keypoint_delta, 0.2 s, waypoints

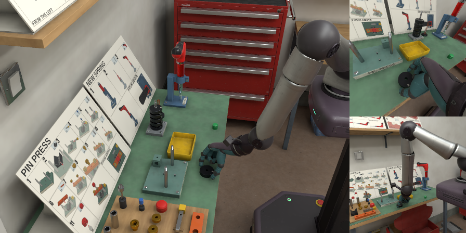R 111 878 895, -41 88 -24, -52 -1 86, 36, tips 15 12 125, 15 82 125, 6 44 75, -10 40 66, -21 39 60. Camera 895, 0 59 81, 100 0 0

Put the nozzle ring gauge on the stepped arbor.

R500500500498501504503501497t500503500i500497500m500500500r500500500l501500500
